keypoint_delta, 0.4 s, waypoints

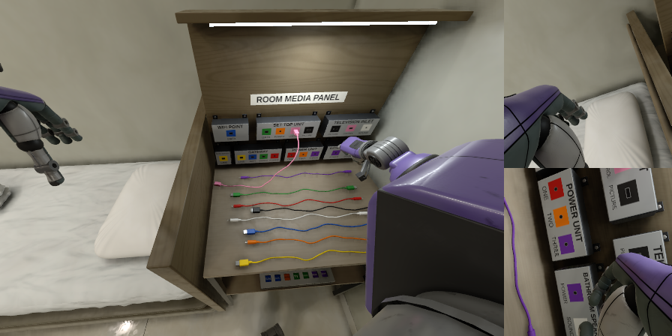R 395 448 498, 51 78 37, -52 -7 85, 12, tips 17 28 106, 17 66 108, 7 44 74, -10 40 66. L -321 189 216, 0 100 0, 45 0 -89, 96, tips 15 12 123, 21 -106 124, 4 -106 125, -13 -107 122. Base. Head -27 46. Camera 1376, 0 72 70, 100 0 0

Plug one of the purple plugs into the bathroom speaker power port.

R512612554526488424553489442t500500500i499500500m500500500r500501499 L500500500 B500500500
